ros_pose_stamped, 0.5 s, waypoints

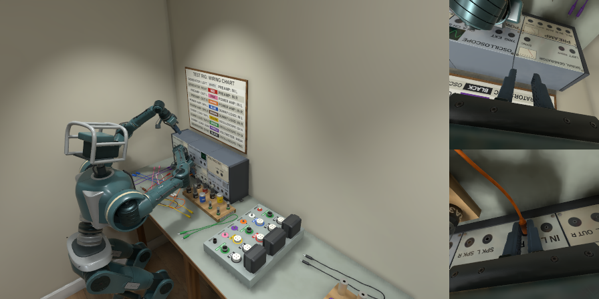R 581 107 863, 41 0 -91, -1 100 0, 11. L 552 197 1134, 50 -1 -87, -1 100 -2, 28. Base. Camera -210 -1213 1779, 56 70 -44, 77 -63 -2
right_pose: {position: {x: 0.5811, y: 0.1071, z: 0.8632}, orientation: {x: -0.004, y: 0.978, z: 0.001, w: 0.207}}
right_gripper: {position: 0.0114}
left_pose: {position: {x: 0.5524, y: 0.1971, z: 1.1343}, orientation: {x: -0.008, y: 0.966, z: -0.008, w: 0.259}}
left_gripper: {position: 0.0278}
base: {forward: 0.0000, left: 0.0000, turn_left: 0.000}

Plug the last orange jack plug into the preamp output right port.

right_pose: {position: {x: 0.5787, y: 0.1066, z: 0.8647}, orientation: {x: -0.002, y: 0.978, z: 0.002, w: 0.207}}
right_gripper: {position: 0.0246}
left_pose: {position: {x: 0.5518, y: 0.1971, z: 1.1343}, orientation: {x: -0.008, y: 0.966, z: -0.008, w: 0.260}}
base: {forward: -0.0005, left: -0.0001, turn_left: 0.000}
